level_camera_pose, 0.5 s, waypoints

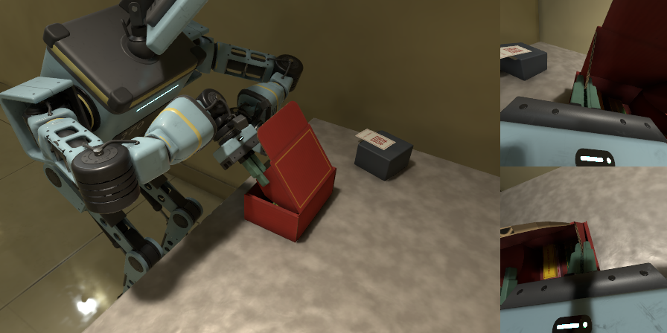R 37 586 719, 63 64 -43, -59 4 -81, 3. L 139 612 874, 85 8 -52, -52 -3 -85, 3. Base. Camera 727, 0 61 79, 100 0 0
R509646430563564457441504419003 L535653469585508448448497415003 B500500500

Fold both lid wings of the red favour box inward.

R509648431565563457443502418016 L534655468583507445445497416000
